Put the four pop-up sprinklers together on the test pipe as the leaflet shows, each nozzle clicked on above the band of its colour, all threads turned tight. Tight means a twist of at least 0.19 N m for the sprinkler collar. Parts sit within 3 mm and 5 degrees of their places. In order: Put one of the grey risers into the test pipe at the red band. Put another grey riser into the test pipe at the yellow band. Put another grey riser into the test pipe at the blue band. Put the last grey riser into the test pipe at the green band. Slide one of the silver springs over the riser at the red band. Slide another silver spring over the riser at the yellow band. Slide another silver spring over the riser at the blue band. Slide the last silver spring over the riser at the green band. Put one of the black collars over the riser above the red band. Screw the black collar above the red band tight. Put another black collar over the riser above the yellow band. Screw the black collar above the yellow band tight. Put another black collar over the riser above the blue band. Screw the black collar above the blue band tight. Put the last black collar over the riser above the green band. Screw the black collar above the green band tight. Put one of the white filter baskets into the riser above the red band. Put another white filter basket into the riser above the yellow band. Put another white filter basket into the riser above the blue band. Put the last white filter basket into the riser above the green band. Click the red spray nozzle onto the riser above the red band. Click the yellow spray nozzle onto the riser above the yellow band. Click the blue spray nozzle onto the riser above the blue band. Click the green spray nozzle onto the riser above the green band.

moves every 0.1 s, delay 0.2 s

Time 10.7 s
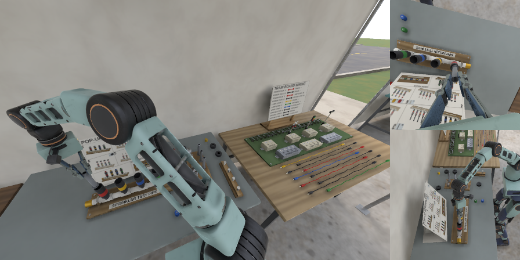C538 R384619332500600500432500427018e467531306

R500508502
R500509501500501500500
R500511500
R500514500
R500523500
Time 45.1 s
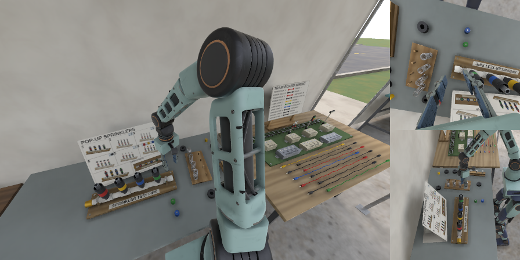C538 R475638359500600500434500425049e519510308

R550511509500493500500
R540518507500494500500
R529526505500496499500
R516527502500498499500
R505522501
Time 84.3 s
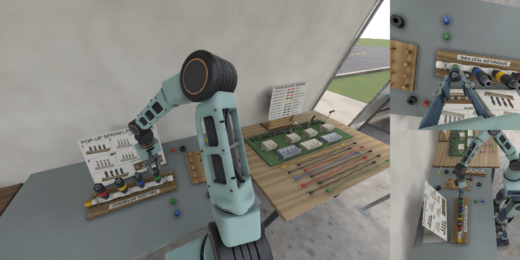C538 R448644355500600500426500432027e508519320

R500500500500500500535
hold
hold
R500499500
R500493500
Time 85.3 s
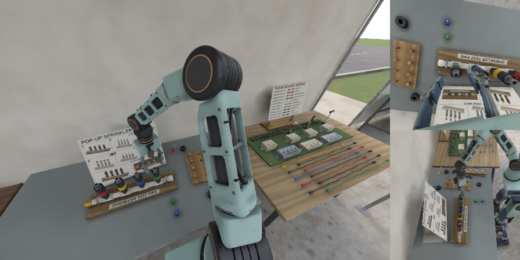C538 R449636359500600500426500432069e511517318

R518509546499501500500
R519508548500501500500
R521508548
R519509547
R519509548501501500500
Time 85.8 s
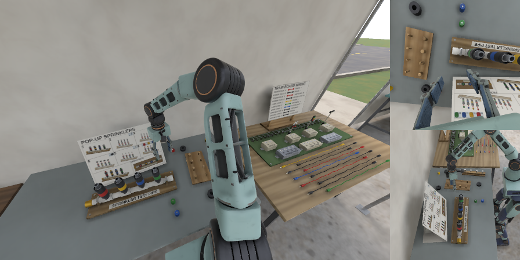C538 R459639383500600499426499433069e515526330

R519509548
R519508548
R519510547
R519514546501501500500
R518520544
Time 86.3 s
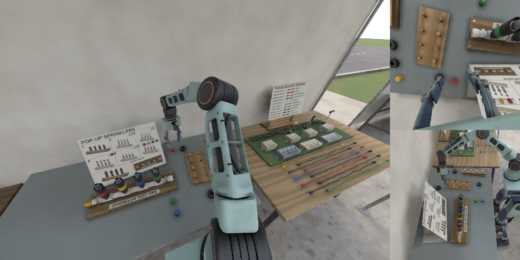C538 R470644409500600499425499434069e516540343

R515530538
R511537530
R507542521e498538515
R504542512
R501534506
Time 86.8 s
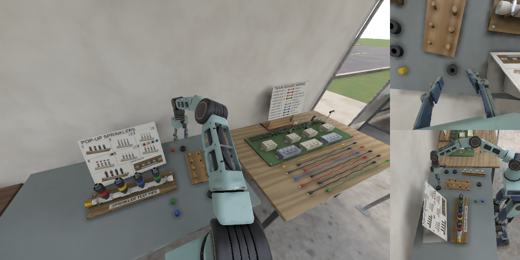C538 R478661427500600499425499434069e515563353

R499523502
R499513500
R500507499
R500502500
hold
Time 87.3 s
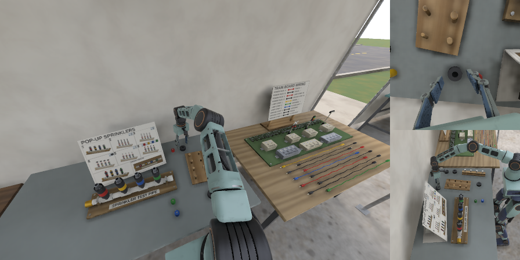C538 R478673428500600500425500434069e514570355

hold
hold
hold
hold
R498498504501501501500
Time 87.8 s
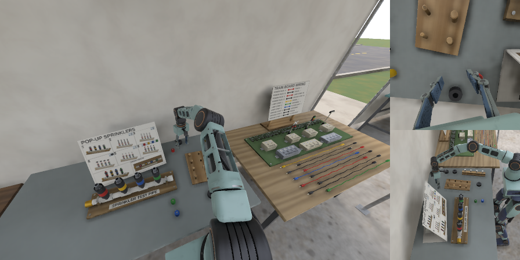C538 R478673429500600500425500434069e514570355

R496498508503500503500
R492500515505499505500
R491503520506500505500
R492506518506500505500
R493509512504499504500
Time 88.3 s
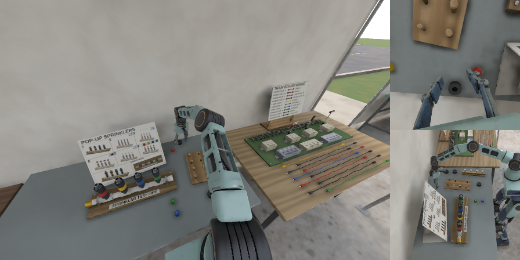C538 R475673435494600506425500434069e514572356

R497511507
R499514503501500501500
R500513500
R500510500
hold
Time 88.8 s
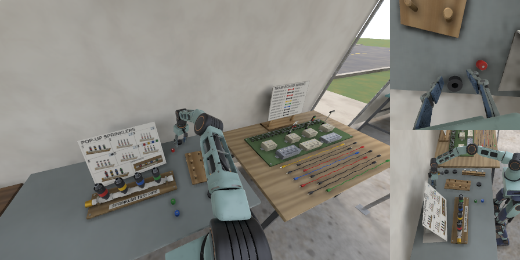C538 R473679438491599510425500434069e514577357

hold
hold
R501500500500500500466
hold
R500500500
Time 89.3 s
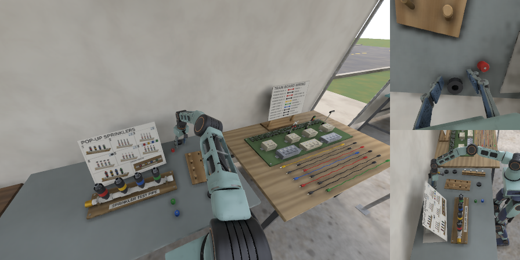C538 R473681438491599510425500434068e514578357

hold
hold
hold
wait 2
R500500500500500500534
hold
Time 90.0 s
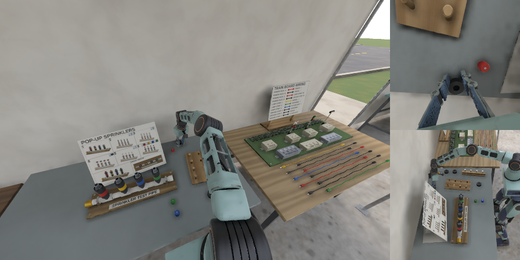C538 R473681438491599510425500434035e514578357

hold
hold
hold
hold
R499500501500501500500
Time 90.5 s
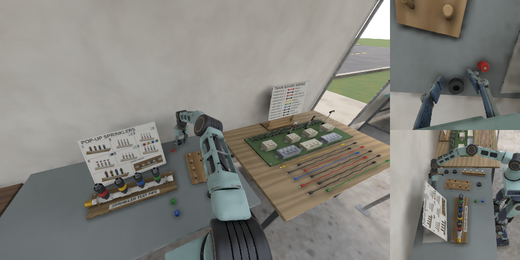C538 R473681438490599510425500434069e514578357

R498499502501503500500
R498498503501504501500
R497498505501505501500
R496499506501506501500
R496500505502506501500
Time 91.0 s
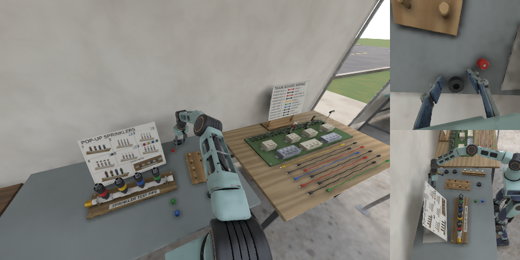C538 R472680440490599512421500438069e513578357

R497499505502506501500
R497499505501506501500
R497501505501505501500
R497502505501505501500
R497502504501505500500
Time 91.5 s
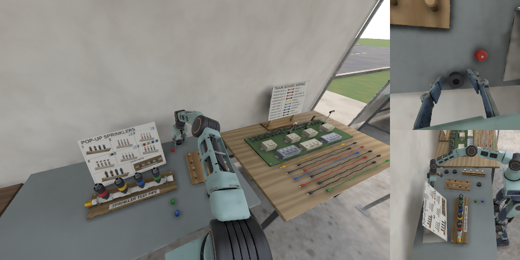C538 R471680443490598516415500447069e511579357

R497502503502505500500
R498501503502504501500
R499501503
R500501501500501500500
hold
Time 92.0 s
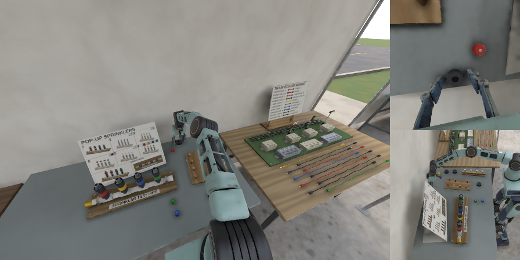C538 R469681445490598519411500454069e509580356

hold
hold
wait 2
R500500500500500500466
hold
hold
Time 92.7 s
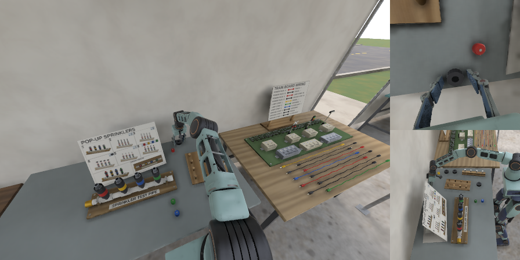C538 R469681444491598519411500455069e509580356

hold
hold
hold
hold
hold
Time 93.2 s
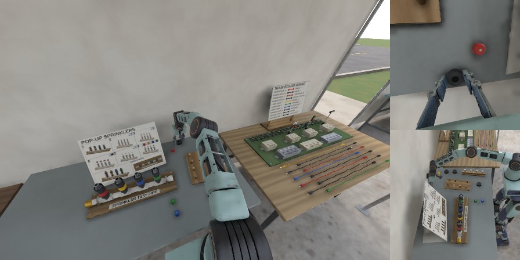C538 R469681444491598519411500455046e509580356

R500493500
R500484500
R500469500
R500458499
R498450496
R496450490e506467492
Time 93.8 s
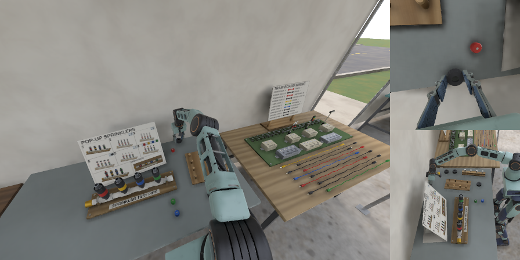C538 R469671444491598519411500455046e510571355

R491453481
R487459472
R483468463499499500500
R480477457
R480486455
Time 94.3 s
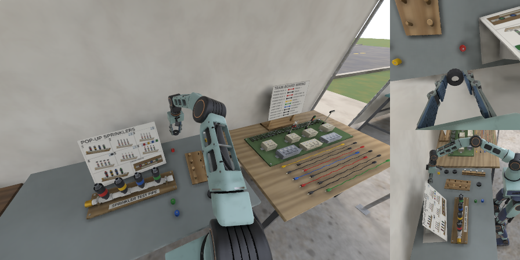C538 R465648437490598520411500455046e513553349

R478490453
R478491453
R478491452499499500500e495475479
R477491452e494478479
R476492454e491481479
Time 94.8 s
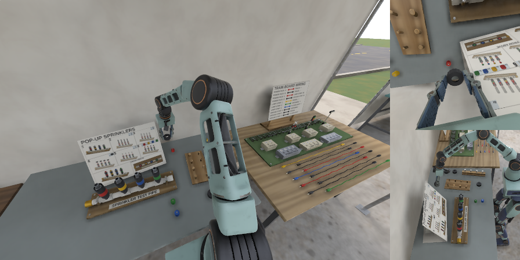C538 R453638409490598519411500454046e511530334

R474492455e489483480
R473491456499499499500
R471490456
R469491458499499500500
R467491460
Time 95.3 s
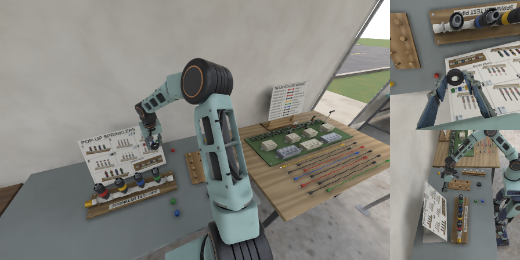C538 R438633384490598519412501453046e504521322

R465491461
R464492463
R462491463499499500500
R462491465
R461491466e481505493
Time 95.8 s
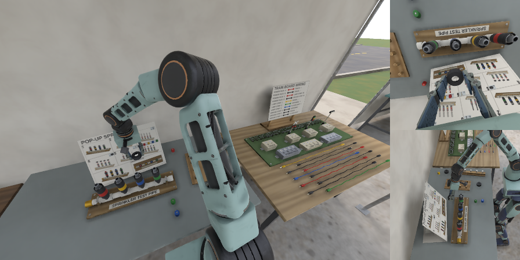C538 R419628363490598518412500452046e495518314

R460491466500499501500e480506494
R460491466e478506492
R461494466e475508492
R463499467500499500500
R469513473
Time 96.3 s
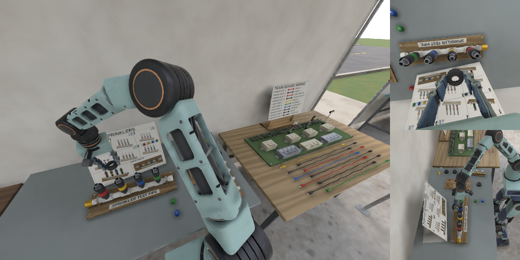C538 R397623344490598518413500451046e482522309

R476525480
R486528489
R494524495
R500514499
R500508500
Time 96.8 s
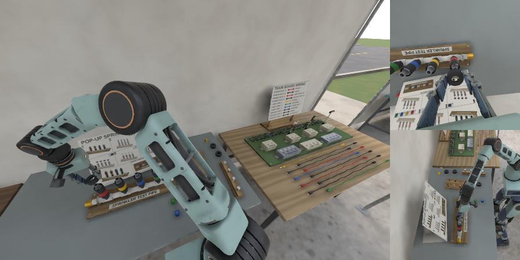C538 R384633332490598518413501450046e471529308

hold
hold
hold
hold
hold
R501503499
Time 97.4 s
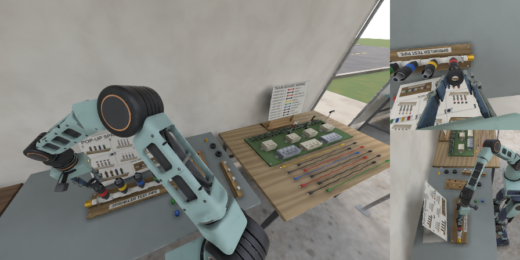C538 R384636332490598518413500450046e470530308

R501507499
R501512499
R500514500
R500513500
R500510500
R501508500
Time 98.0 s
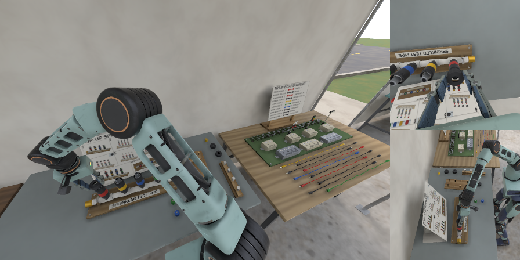C538 R384641332490598518413500450046e469531309

R500506501
R500503500
hold
hold
R501501499500500500512
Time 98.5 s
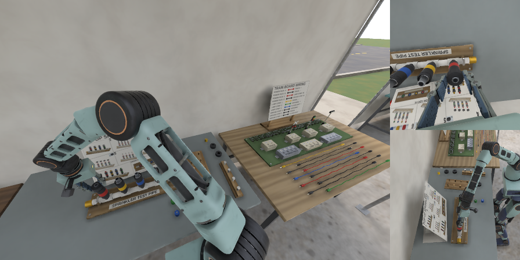C538 R384644332490598518413500450046e468532309

hold
R500500500
hold
R500500500499500499500
R500500500498500499500
